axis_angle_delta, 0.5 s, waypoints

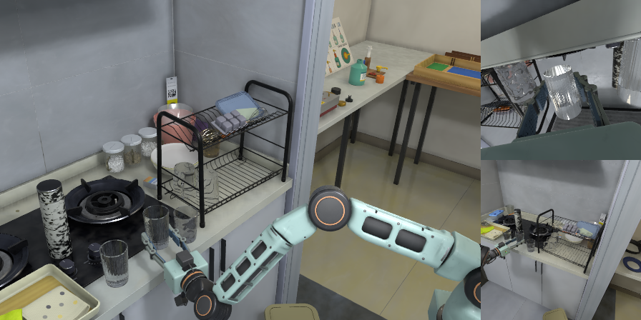R 813 -79 63, 75 -66 8, 66 75 -2, 58. Base. Camera 378 868 860, 20 -86 -48, -97 -25 4

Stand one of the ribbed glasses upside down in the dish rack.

position: -9.7 -1.0 3.7; rotation: -0.54 0.84 -0.07 25.5; gripper: 4.8
base: 0.0 0.0 0.0
